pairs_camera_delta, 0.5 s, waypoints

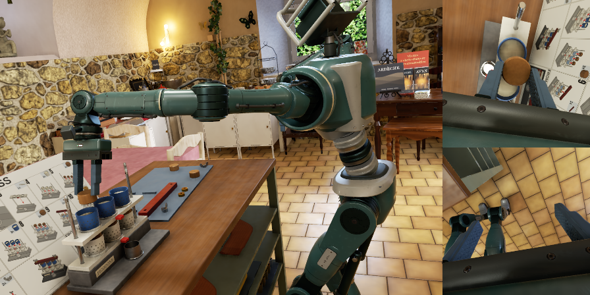R 311 -101 1682, 13 96 25, 55 -28 79, 110. L -323 103 873, 1 100 -6, -93 3 37, 39. Base. Camera 1341, -13 -96 -25

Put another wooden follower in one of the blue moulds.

R: position x=+0 y=+0 z=+0 | L: position x=+0 y=+7 z=-26 rotation rx=-0.4 ry=-1.7 rz=-0.1 grip=-6 | base forward=+0 left=+0 turn_left=+0.0
